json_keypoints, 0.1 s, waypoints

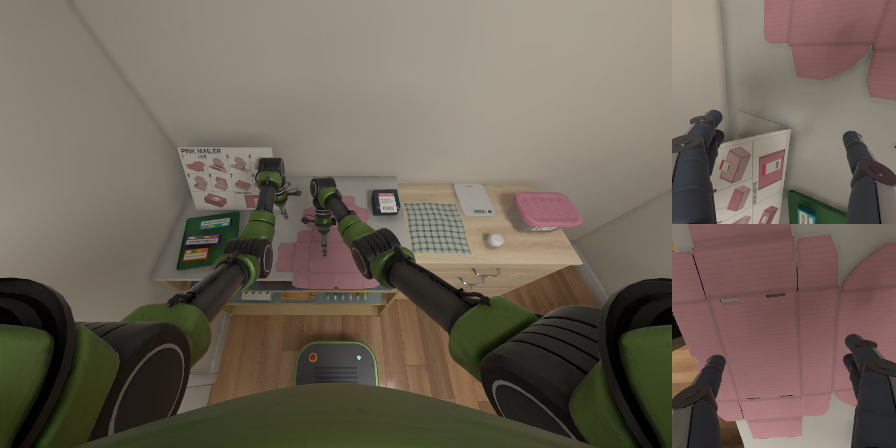R 566 46 960, 0 0 -100, 100 0 0, 126, tips 0 -75 146, 12 74 147, -12 74 147. L 727 220 1002, 48 0 -88, -88 0 -48, 126, tips 0 75 145, 12 -74 147, -12 -74 147. Base. Head 0 57. Camera 106 0 1780, 54 0 -84, 0 -100 0
{"right": {"points": [565.9, 45.8, 1079.5, 492.6, 45.7, 959.7, 638.7, 45.7, 959.3], "thumb": [0.0, -74.8, 145.6], "index": [11.5, 73.6, 146.7], "middle": [-11.5, 73.6, 146.7]}, "left": {"points": [669.9, 220.5, 1107.6, 663.0, 220.4, 967.3, 791.4, 220.4, 1037.0], "thumb": [0.0, 75.2, 145.4], "index": [11.5, -74.1, 146.5], "middle": [-11.5, -74.1, 146.5]}, "base": [0.0, 0.0, 0.000], "head": [0.001, 1.000]}

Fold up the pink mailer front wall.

{"right": {"points": [567.0, 42.0, 1077.2, 498.1, 45.0, 955.6, 641.3, 36.3, 958.9], "thumb": [0.0, -68.8, 145.6], "index": [11.5, 67.6, 146.8], "middle": [-11.5, 67.6, 146.8]}, "left": {"points": [659.3, 216.2, 1101.3, 653.5, 216.1, 961.5, 779.9, 216.1, 1030.4], "thumb": [0.0, 69.2, 145.4], "index": [11.5, -68.1, 146.5], "middle": [-11.5, -68.1, 146.5]}, "base": [0.0, -0.8, 0.000], "head": [0.003, 1.000]}
